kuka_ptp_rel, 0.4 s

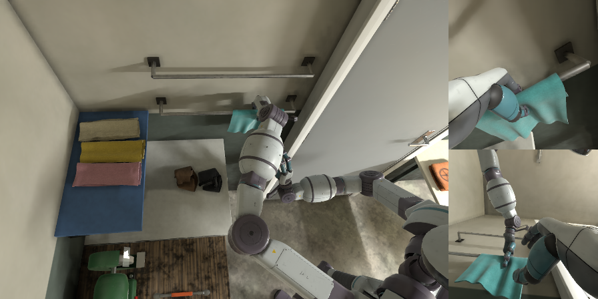R joints 47 33 -64 97 -112 -84 116, 689 -110 1104, 90 -15 41, -41 6 91, 69, tips 21 13 153, 30 103 155, 6 103 154. L joints 111 18 -88 80 67 -55 38, 859 -145 1217, 15 -9 -98, -84 51 -18, 0, tips 22 -46 154, 30 -67 156, 5 -66 154. Torso joints 525. Base. Camera 474 547 2227, 31 -38 -87, -68 -73 8

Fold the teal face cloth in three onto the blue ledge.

L: PTP_REL {A1 0.01, A2 -1.39, A3 0.13, A4 1.57, A5 -1.87, A6 -1.33, A7 3.21}
L: GRIP(0.0)
